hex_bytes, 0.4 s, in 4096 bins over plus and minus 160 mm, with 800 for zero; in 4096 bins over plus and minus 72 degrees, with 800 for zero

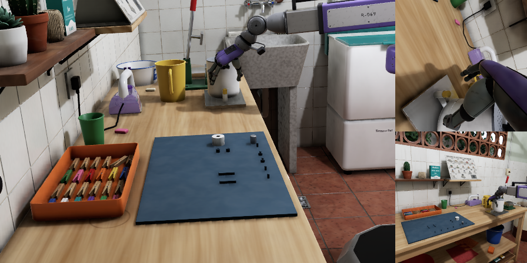R 78 409 1798, -9 94 34, -96 0 -28, 89, tips 15 -6 122, 24 99 120, 6 96 123, -9 31 78, -19 32 71. Base. Camera 513, -2 32 95, 100 6 0

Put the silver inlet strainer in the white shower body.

BAF8946797D98697385DF8028B48018027838187FF76F802800800800800800800800800800
